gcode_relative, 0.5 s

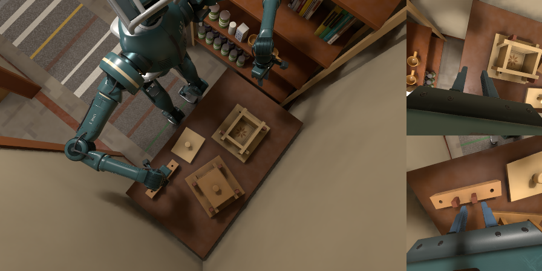R 396 -453 118, 1 0 -100, 0 100 0, 33. L 488 183 217, 34 -4 -94, 0 -100 4, 32. Base. Camera 502 -287 1152, -8 10 -99, 78 62 0

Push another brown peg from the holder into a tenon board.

T1 G91 G1 X-2.1 Y1.7 Z-28.2 A-0.3 B0.4 C0.0 S32.8
